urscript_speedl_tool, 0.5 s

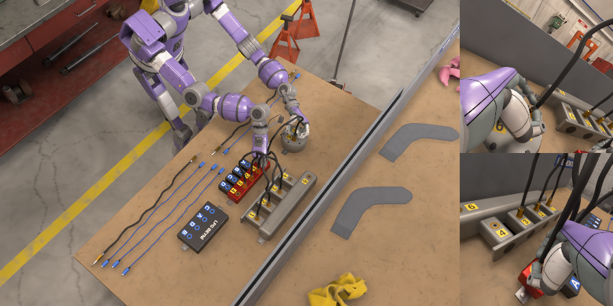R 111 1579 982, 21 98 -6, -27 0 -96, 2, tips 19 35 104, 18 60 106, 6 44 70, -10 41 62. L 233 1557 1085, -38 39 -84, -91 2 42, 4, tips 18 -33 106, 19 -60 107, 6 -44 70, -10 -40 61. Base. Camera 1639, -2 84 55, 100 3 0

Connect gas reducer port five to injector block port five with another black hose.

speedl(in_tool([-0.021, -0.009, -0.068, 0.01, 0.00, -0.06]), a=5) # right
rq_move(214) # right
set_thumb([-0.001, -0.001, 0.001]) # right
set_index([0.000, -0.001, 0.000]) # right
set_middle([0.001, 0.000, 0.009]) # right
set_ring([0.000, 0.001, 0.002]) # right
speedl(in_tool([-0.007, 0.017, -0.053, 0.03, -0.05, -0.04]), a=5) # left
rq_move(213) # left
set_thumb([0.000, 0.000, 0.000]) # left
set_index([-0.001, 0.000, 0.000]) # left
set_middle([0.000, 0.001, 0.003]) # left
set_ring([0.000, -0.001, 0.003]) # left
set_base([0.000, 0.000, 0.000])
